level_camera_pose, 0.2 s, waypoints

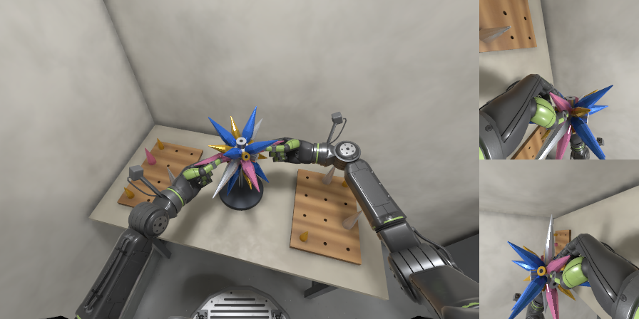R 71 470 412, -95 -19 -24, -30 57 76, 11, tips 15 27 124, 15 63 124, 6 43 66, -10 41 59, -22 41 53. L -64 470 362, 86 -17 48, 28 -62 -73, 10, tips 16 -28 124, 16 -64 125, 6 -44 67, -9 -40 59, -21 -39 54. Base. Head 0 52. Camera 1417, 0 79 61, 100 0 0
R518617353405481476470557576011t500500500i500500500m500500500r500500500l500500500 L484617340586483548528438427010t500500500i500500500m500500500r500500500l500500500 B500500500 E500500

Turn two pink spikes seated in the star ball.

R517617353406481472466557575000t505532488i505475490m500500498r500501498l500500499 L484617339584483552532438429000t502475491i504530486m500500497r500499498l500499498
